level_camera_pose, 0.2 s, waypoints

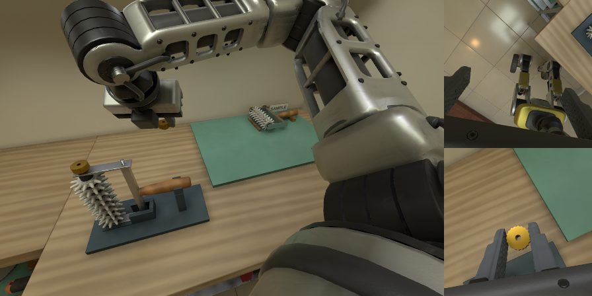R -129 184 345, -4 76 64, 100 0 6, 26. L -396 -30 -27, 0 100 0, 70 0 72, 110. Base. Head -46 37. Camera 1271, 0 60 80, 100 0 0
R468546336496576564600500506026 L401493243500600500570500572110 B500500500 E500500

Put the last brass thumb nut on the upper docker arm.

R460545322496577564600500506018
